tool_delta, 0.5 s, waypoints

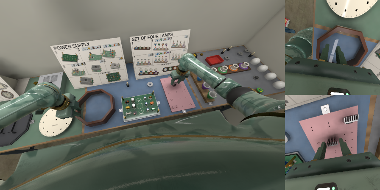R 245 590 405, -1 100 0, 98 1 21, 43. L -358 518 156, -1 100 -1, -21 1 98, 23. Base. Camera 628, 0 89 45, 100 0 0

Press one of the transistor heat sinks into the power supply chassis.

R500500513500501500477 L500500500
